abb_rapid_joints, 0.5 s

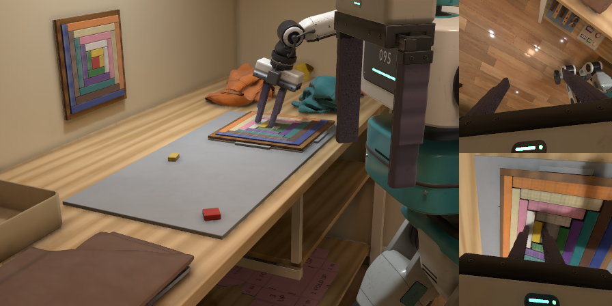R joints 73 129 -85 126 -97 64 129, 230 -572 36, 23 -17 -96, -76 59 -28, 30. L joints -4 125 21 89 126 -103 11, 369 450 301, 0 0 -100, 0 -100 0, 128. Torso joints 272. Base. Camera 620 998 507, -17 -93 -33, -98 19 -2
T_ROB_R: MoveAbsJ [72.9,128.7,-84.9,126.2,-96.6,63.6,128.8], vmax, fine, tool0;
T_ROB_R: g_MoveTo 30.4;
T_ROB_L: MoveAbsJ [-4.4,125.1,21.1,88.9,125.9,-103.4,11.3], vmax, fine, tool0;
T_ROB_L: g_MoveTo 128.0;
Set_torso [271.6];
Set_base [0.0,0.0,0.0];

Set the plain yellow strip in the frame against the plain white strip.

T_ROB_R: MoveAbsJ [73.7,131.1,-81.9,128.4,-94.5,66.4,128.2], vmax, fine, tool0;
T_ROB_R: g_MoveTo 29.7;
Set_base [0.0,-0.1,0.0];
